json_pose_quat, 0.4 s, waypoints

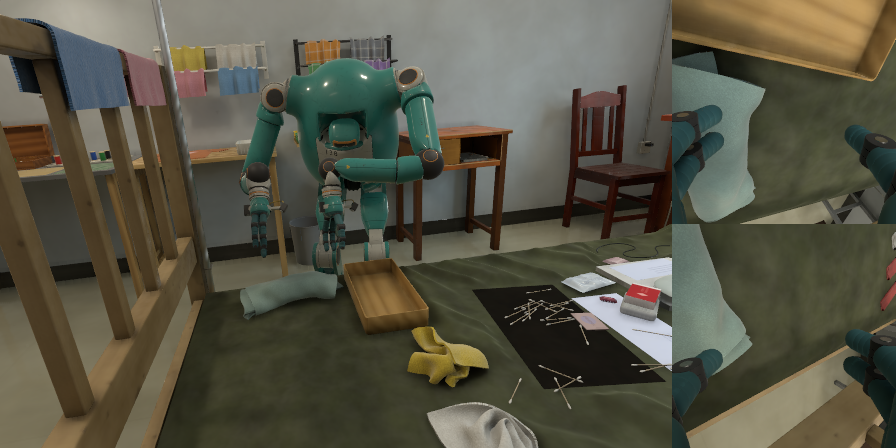R 515 -212 198, 58 13 -80, 77 22 60, 94, tips 0 -57 146, 12 54 146, -12 55 146. L 438 -9 170, 41 7 -91, 81 45 39, 94, tips 0 56 146, 12 -55 147, -12 -55 147. Base. Camera 1486 151 597, -94 -14 -32, -12 99 -6
{"right": {"position": [0.515, -0.212, 0.198], "rotation": [0.201, 0.577, 0.754, 0.241], "gripper": 0.094, "thumb": [0.000, -0.057, 0.146], "index": [0.012, 0.054, 0.146], "middle": [-0.012, 0.055, 0.146]}, "left": {"position": [0.438, -0.009, 0.170], "rotation": [0.160, 0.508, 0.835, 0.137], "gripper": 0.094, "thumb": [0.000, 0.056, 0.146], "index": [0.012, -0.055, 0.147], "middle": [-0.012, -0.055, 0.147]}, "base": [0.000, 0.000, 0.000]}

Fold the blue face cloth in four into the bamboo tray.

{"right": {"position": [0.559, -0.197, 0.262], "rotation": [0.280, 0.591, 0.695, 0.297], "gripper": 0.072, "thumb": [0.000, -0.047, 0.146], "index": [0.012, 0.041, 0.147], "middle": [-0.012, 0.043, 0.146]}, "left": {"position": [0.459, 0.060, 0.203], "rotation": [0.177, 0.486, 0.840, 0.167], "gripper": 0.072, "thumb": [0.000, 0.048, 0.146], "index": [0.012, -0.043, 0.147], "middle": [-0.012, -0.038, 0.147]}}
